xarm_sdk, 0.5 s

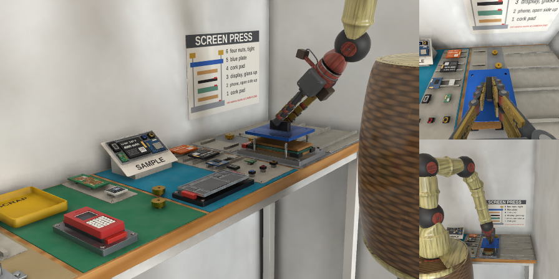R 524 -258 95, 69 -4 -72, -6 -100 0, 15. Base. Camera -94 852 366, 60 -76 -25, -79 -61 -2
arm.set_servo_cartesian([524.0, -258.2, 94.9, -180.0, -43.7, -3.5])
arm.set_gripper_position(99)
base.move(0.0, 0.0, 0.0)

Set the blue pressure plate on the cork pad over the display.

arm.set_servo_cartesian([514.2, -246.7, 95.8, -179.8, -43.7, -3.5])
arm.set_gripper_position(2)
base.move(-0.1, 0.0, 0.0)
